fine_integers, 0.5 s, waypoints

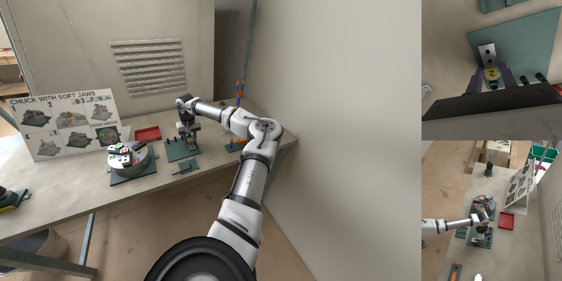R 822 4 39, 2 0 -100, -22 98 0, 38. Base. Camera 253 -13 546, 73 -12 -67, -16 -99 0
82228,358,3908,-3403,31077,-1,3799,0,0,0

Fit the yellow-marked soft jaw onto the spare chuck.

82231,337,5301,-3379,31071,0,0,-5,19,1
